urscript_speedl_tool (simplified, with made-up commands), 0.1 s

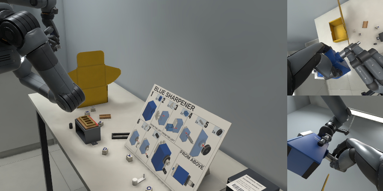R -431 295 1359, 51 23 83, 18 -97 16, 18, tips 17 29 123, 25 64 124, 6 63 124, -14 43 56. L -492 303 1397, -40 79 -47, -41 -61 -68, 51, tips 17 -15 124, 27 -82 125, 6 -82 125, -16 -83 121. Base. Camera 661, 1 37 93, 100 -3 0

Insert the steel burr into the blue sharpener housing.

right: speedl(in_tool([0.023, 0.000, -0.002, 0.00, 0.00, 0.00]), a=5)
right: rq_move(247)
right: set_thumb([0.000, 0.000, 0.000])
right: set_index([0.000, 0.000, 0.000])
right: set_middle([0.000, 0.000, 0.000])
right: set_ring([0.000, 0.000, 0.000])
left: speedl(in_tool([0.000, 0.000, 0.000, 0.00, 0.00, 0.00]), a=5)
left: rq_move(158)
left: set_thumb([0.000, 0.000, 0.000])
left: set_index([0.000, 0.000, 0.000])
left: set_middle([0.000, 0.000, 0.000])
left: set_ring([0.000, 0.000, 0.000])
set_base([0.000, 0.000, 0.00])
